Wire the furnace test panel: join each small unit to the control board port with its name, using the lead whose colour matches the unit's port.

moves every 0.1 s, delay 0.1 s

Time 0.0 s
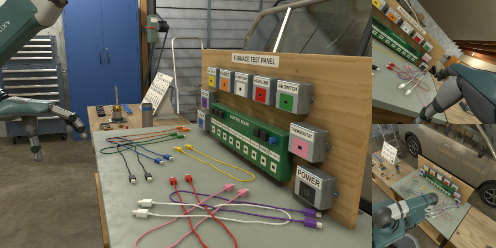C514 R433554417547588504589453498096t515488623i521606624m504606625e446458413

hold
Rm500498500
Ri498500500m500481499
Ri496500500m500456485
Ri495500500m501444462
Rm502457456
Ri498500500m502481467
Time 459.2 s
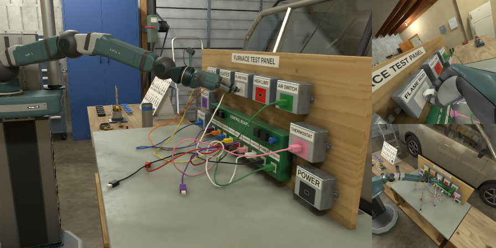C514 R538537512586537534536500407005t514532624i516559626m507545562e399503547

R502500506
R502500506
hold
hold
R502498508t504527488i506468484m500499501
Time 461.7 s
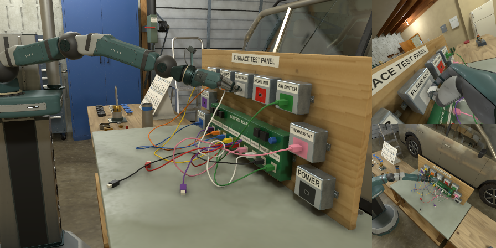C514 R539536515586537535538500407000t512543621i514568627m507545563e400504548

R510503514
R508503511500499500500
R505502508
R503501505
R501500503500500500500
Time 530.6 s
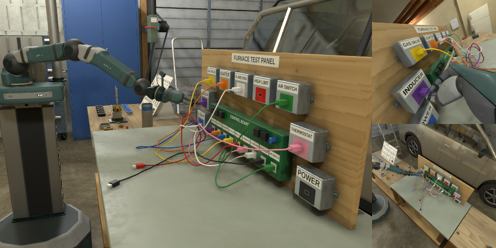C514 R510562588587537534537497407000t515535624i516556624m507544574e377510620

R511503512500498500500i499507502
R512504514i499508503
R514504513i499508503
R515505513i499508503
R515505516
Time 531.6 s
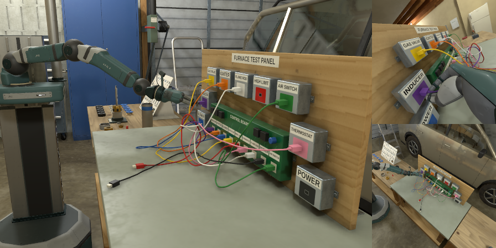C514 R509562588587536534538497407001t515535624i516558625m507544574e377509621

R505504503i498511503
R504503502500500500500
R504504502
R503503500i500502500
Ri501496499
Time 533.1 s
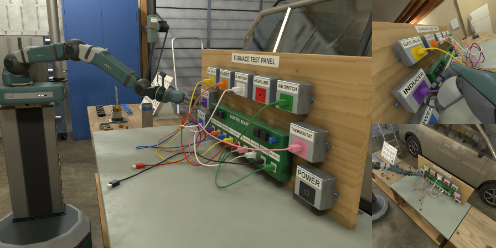C514 R510562588587537534537497407016t515526624i515570625m507544574e376509621

R479484498t501498500i500501500
R467483496500502500500i500501500
R456484494500503501500
R447489489499503501500t500499500
R443494487497503503500
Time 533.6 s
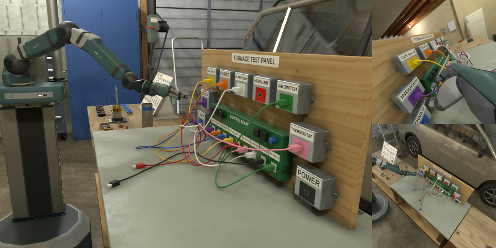C514 R490554585588537530533496406018t515524624i515570625m507544574e368485620

R446496490490500508500
R451495495482496515500
R459494503473490522500
R465493508466484528500
R469493512462478531500
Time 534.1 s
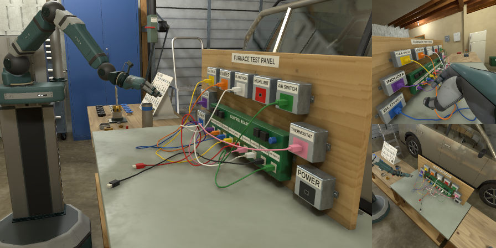C514 R466553583569570518548474416018t515524624i515570625m507544574e353466621

R470493514462474532500
R471494515463472532500
R470495515465469531500
R470496515466466530500
R470496515467464528500
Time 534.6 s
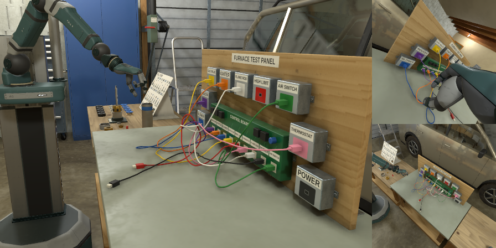C514 R448551589520596482594476476018t515524624i515570625m507544574e342455628

R471497514471464526500
R473498512475467523500
R480499509482474517500
R487499506489483511500
R494500503495492505500
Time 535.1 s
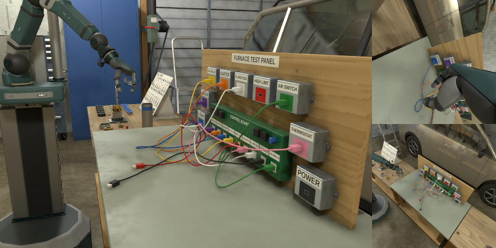C514 R435549593505587451595511530018t515524624i515570625m507544574e336451632

hold
hold
R500500500500500501500
hold
R500500500500500500500
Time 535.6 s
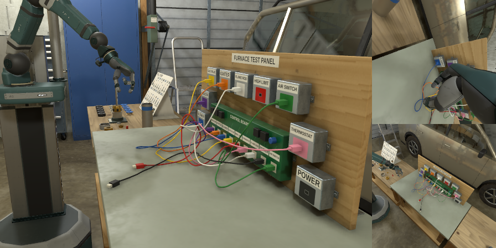C514 R434549593505586449594513532018t515524624i515570625m507544574e336451632

hold
B505500500
B513500500
B522500500
B531500499
B540500499
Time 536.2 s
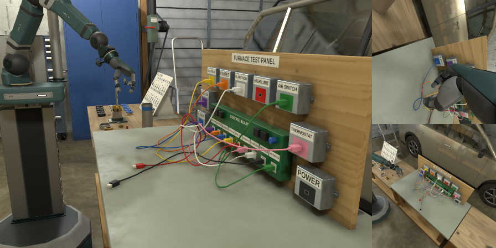C514 R437549587505586449594513532018t515524624i515570625m507544574e339451624

B548500499
B555500500
B561500500
B565500500
B568500499
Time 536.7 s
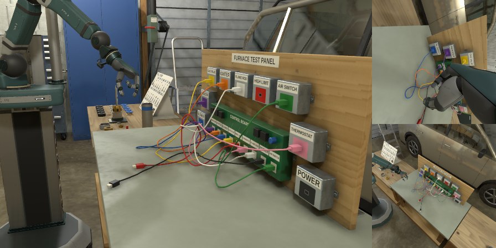C514 R445549561505586449594513532018t515524624i515570625m507544574e348451596

B571500499
B572500499
B571500500
B570500500
B567500500
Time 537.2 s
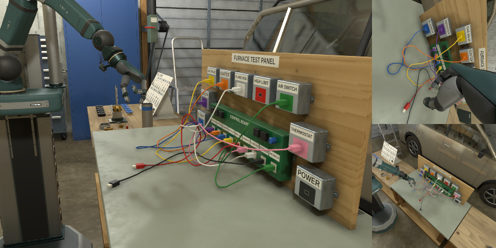C514 R457550525505586449594513531018t515524624i515570625m507544574e360451561

B564500500
B558500500
B552500500
B544500499
B536500499
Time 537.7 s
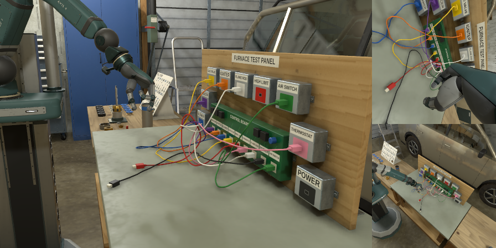C514 R467550495505586450594513531018t515524624i515570625m507544574e369451533

B527500500
B519500500
B509500500
hold
hold
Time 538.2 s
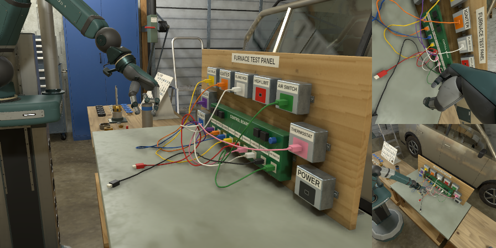C514 R470550485505586450594513531018t515524624i515570625m507544574e371451524

hold
hold
hold
hold
R500503502499496504500
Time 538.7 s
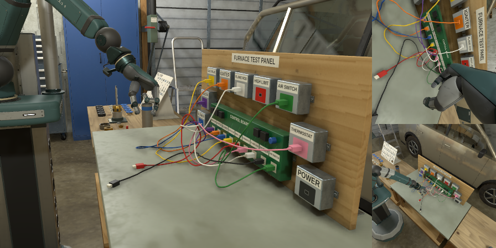C514 R470549485505586449594513531018t515524624i515570625m507544574e371451525

R500508505498492509500
R500514509496485516500
R498520512495479522500
R498525514495473526500
R498528517497468529500
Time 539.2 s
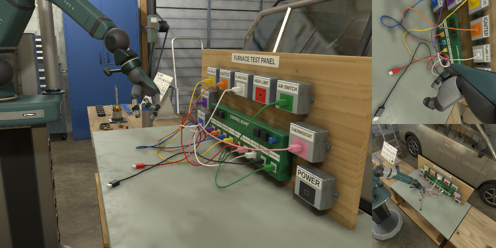C514 R469556489496583444577538552018t515524624i515570625m507544574e380456524

R497529518499465530500
R497529518501464529500
R497529516504464528500
R496529516507464528500
R496529515510465528500
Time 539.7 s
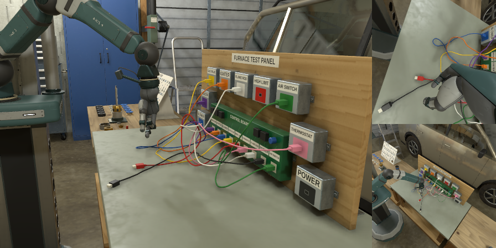C514 R468571498492580441504560580018t515524624i515570625m507544574e399475523

R497528515513466526500
R497525514514470523500
R497522512514475520500
R498515509510483514500
R499509505506490508500
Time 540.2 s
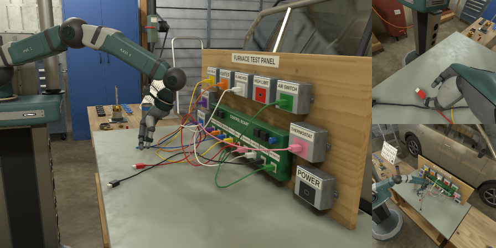C514 R466585506485588454440529575018t515524624i515570625m507544574e412500524

R499504502503495504500
R499502501502498503500
hold
hold
R500500500500500500500
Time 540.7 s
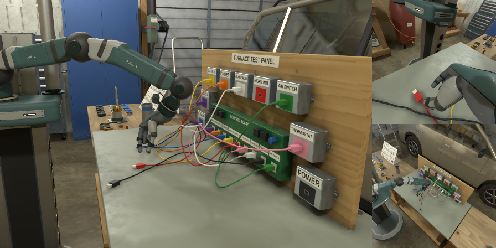C514 R466587507483589457434521572018t515524624i515570625m507544574e414505525

hold
hold
hold
R498503496501499501500t500501500
R497507490502499502500t500505499i500496499m500500499
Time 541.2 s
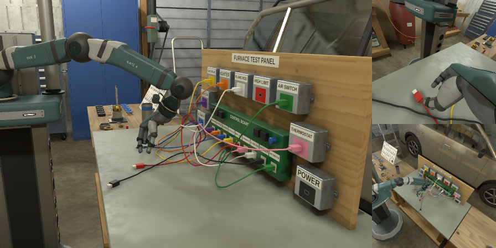C514 R466587507483589458433521572018t515524624i515570625m507544574e414506524

R497513485504499503500t499500500i500501500m499500500
R496517484504499504500t500504499i500496499
R497517488503499503500t501508499i501492499m500500497
R499514493t501512497i501488497
R500510498t500497501i500503501m500500501
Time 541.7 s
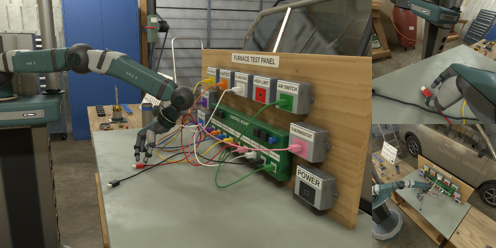C514 R464593500479590462432514572011t515528623i515566624m506544573e415515520

R500507501500500500500m500500502
Rt499490502i499509502
Rt497492501i499503501m500500501
hold
Rt498501500i499497500
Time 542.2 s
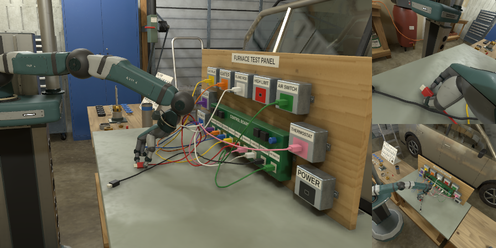C514 R464596500478590463431513572017t516523625i516567625m506543574e415518520

R500503500t500502500i500496500
Ri500496500
Ri500496500
Ri500496500
Ri500496500
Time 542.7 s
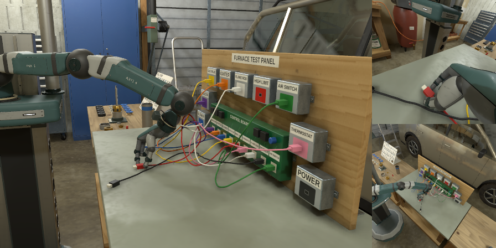C514 R464596500478590463431513572015t515524625i516564625m506543574e415518520

Ri500495500
Ri500495500
Ri500495500
Ri500495500
Rt500502500i500497500
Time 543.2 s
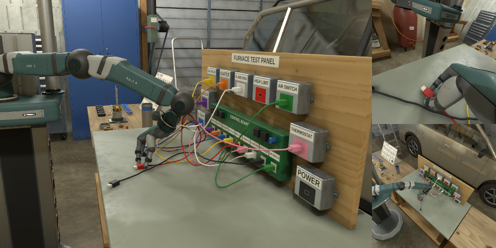C514 R464596500478590463431513572012t515524625i516558626m506543574e415518520

Rt501507499i501495498
Rt501513497i502491496m500500497
Rt501515496i502488495
Rm500500497
Rt501514497m500500497
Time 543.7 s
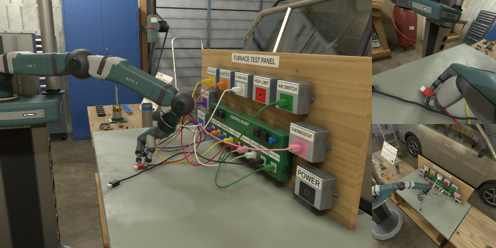C514 R464596500478590463431513572008t515527624i516556625m506544571e415518520

Rm500500497
Rm500500497
hold
R500499501m500500497
R500496501499501500500
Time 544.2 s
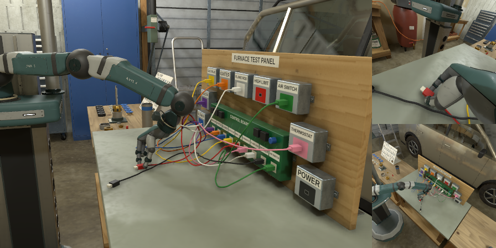C514 R464596500478590463431513572008t515527624i516556625m506544567e415518520

R499491505496504498500t502511497i502490496m500500497
R496486512490509495500t502506499i501493498m500500497
R494483518484518491500i501494498m500501498
R494484521479527487500t502507499i501492498
R494488519478534484500t502509498i502491497m500501499
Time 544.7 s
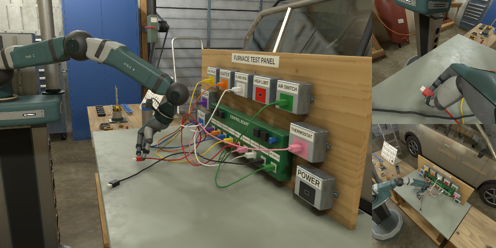C514 R462590506478583449454537581009t515527624i516557625m507545564e412497525

R495494516480540482500t502511497i502490496
R496497512483543481500t502512497i502488496
R497499510486546480500t502513496i502487495
R497499508490547480500t502512497
R498499506493548479500
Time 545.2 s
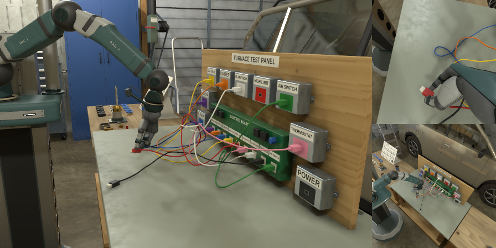C514 R460588514462577449535563570008t515528624i517556625m507545563e402477529

R498498504497548479500i501487495
R498498502500548478500
R498498500504548478500
R498498498507547477500
R497498497510545477500
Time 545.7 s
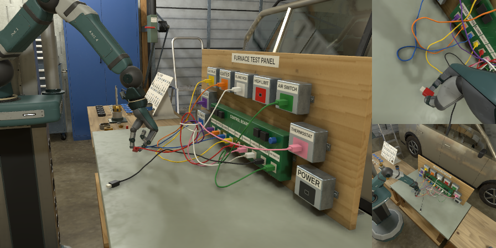C514 R459588516466593486593536510008t515528624i516556625m507545563e391464528

R496499497512544477500
R495502497515541477500
R495507497516538477500
R495510497516532479500
R496514497514525483500t503511498i502489496
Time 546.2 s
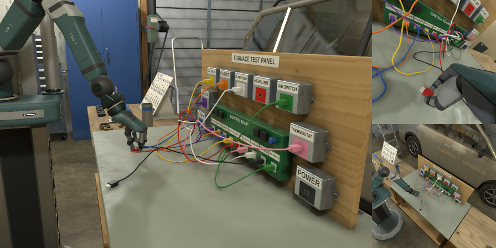C514 R458590516509597522585504448008t515528624i516556625m507545563e386461526

R497515498511518487500t502507499i501493498
R498514498508512491500t503505499i501494498
R498511499505507495500m500500501
R499507499i501494498
R500504499500500499500t501505499m500499502
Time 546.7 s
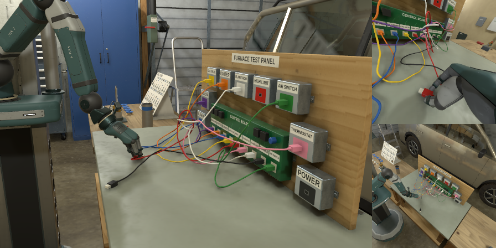C514 R458596516528591531573501432008t516527624i516556625m507545563e391465524

hold
R500500500500500500500
Rt501507499i501493498
Rt500505499i500495498
R499502499504506495500t500504499i500496499
R496504499512516486500t500503499i500497499m500500501
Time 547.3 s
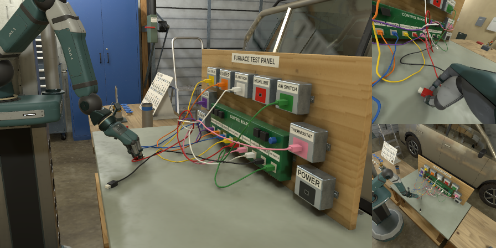C514 R458596516528591531573500432008t516528624i516556625m507544565e392466524

R494506499519522477500m500500502
R494507499522522470500
R494508499521518467500i501495499
R495508499517513468500t501504499i501494498
R496507499512508476500
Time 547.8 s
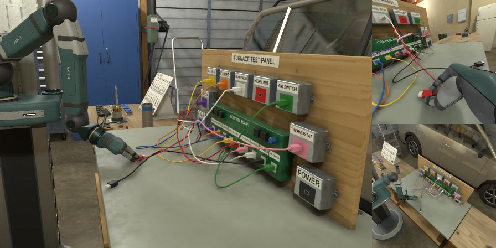C514 R457597516575553539546500411008t516527624i516557626m507544567e406487519

R498504500506503488500t500505499m500500499
Rt499506499i501494498
R499501500
hold
R500500500t500510498i502490497
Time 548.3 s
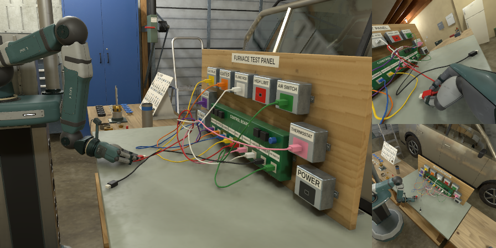C514 R457598516584538539542500409008t516527624i516557625m507544566e409493519

R501497500t500516496i502484494
R502493500t501518495i503481493m500500498
R503488500t501513497i502486495
R505479499501500499500t500508498i501491497m500501498
R508469497502501499500m500501498
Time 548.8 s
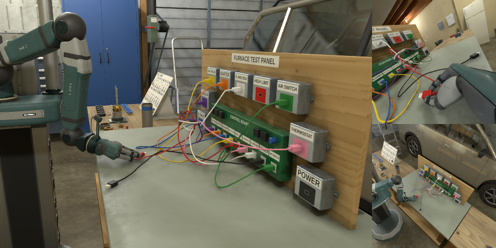C514 R459593516584537539542500409007t515528624i517556626m507544564e406488520

R511460494502501499500
R515454491502502498500t501509498
R519452484502503498500
R522452476502504499500
R525453469502505499500
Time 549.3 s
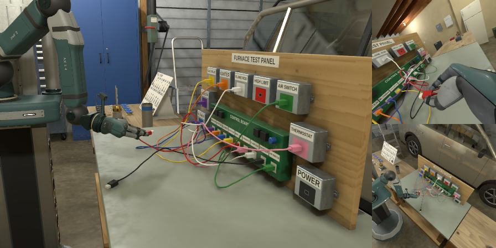C514 R467569509587534536538503407008t515527624i516556626m507545563e393467521

R528454465502506498500
R531457463502506498500
R535460463502505498500t500510498i502490497
R539464464502505498500t500512497i502489496
R545469466503504497500t500514497i502487495
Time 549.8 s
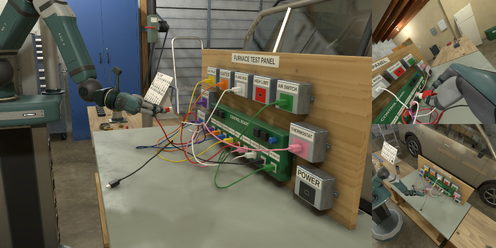C514 R485547491591529530529506405008t515528624i516556626m507545563e383459519

R549474468503503497500t501516496i503485494
R551479472503502498500t501518495i503484493
R551484477502501498500t501519494i503482492
R551490483502500498500
R551496488t502519494
